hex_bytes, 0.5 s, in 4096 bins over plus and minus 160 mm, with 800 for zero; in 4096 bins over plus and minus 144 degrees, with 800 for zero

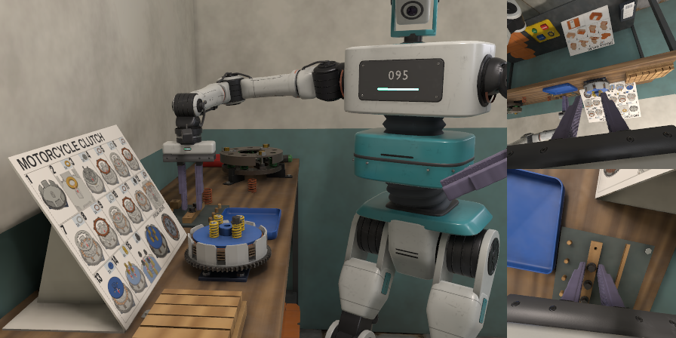R -167 338 1202, 0 100 0, -100 0 6, 27. L 331 198 784, -83 50 26, -30 0 -95, 40. Base. Camera 1196, 0 20 98, 100 2 0

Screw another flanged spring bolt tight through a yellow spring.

7FE8017CB800800800FFF800800800800800800AF7800800800
